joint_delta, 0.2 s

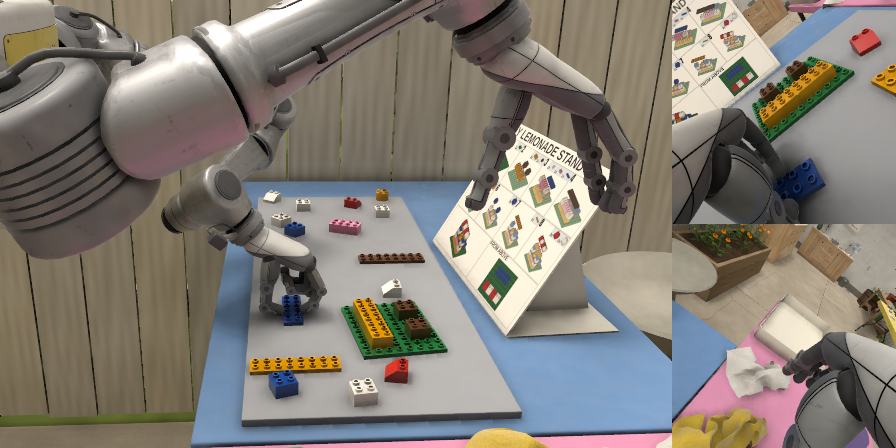R joints 62 73 -31 82 -107 81 -161, 690 -400 350, 0 0 -100, 100 0 0, 104, tips 9 -10 133, 25 112 135, 7 113 135, -11 113 131. L joints 63 34 -102 130 15 -97 120, 472 26 18, 6 0 -100, -100 -3 -6, 13, tips 16 -30 122, 18 -71 123, 7 -47 74, -11 -44 66. Torso joints 696. Base. Camera 447 -998 538, 9 94 -34, 100 -8 2

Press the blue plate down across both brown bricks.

L500501500501501501499487t500494499i501505499m500500499r500499500 B500500500
